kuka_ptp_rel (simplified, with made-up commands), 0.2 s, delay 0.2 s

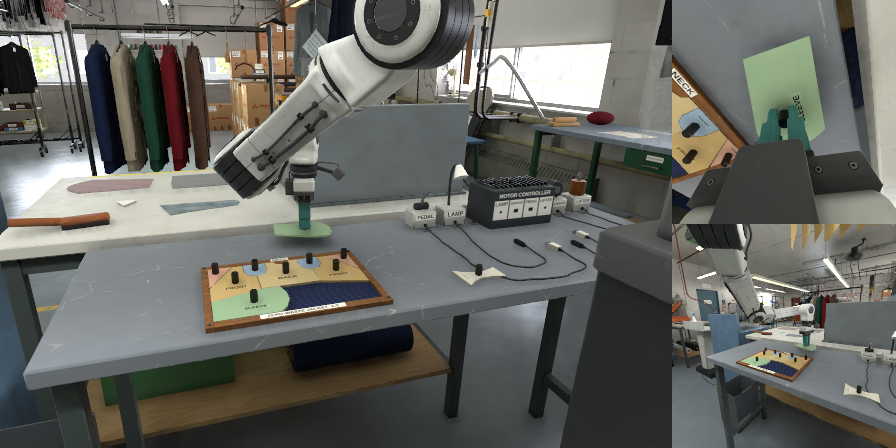R joints -36 53 69 72 -48 -95 -99, 876 -27 914, 0 0 -100, 96 -29 0, 14. Torso joints 547. Base. Camera -170 281 1295, 88 -33 -33, -35 -94 1

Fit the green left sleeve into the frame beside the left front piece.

PTP_REL {A1 -6.33, A2 1.33, A3 7.55, A4 9.25, A5 -3.10, A6 0.36, A7 17.92}
GRIP(0.3)
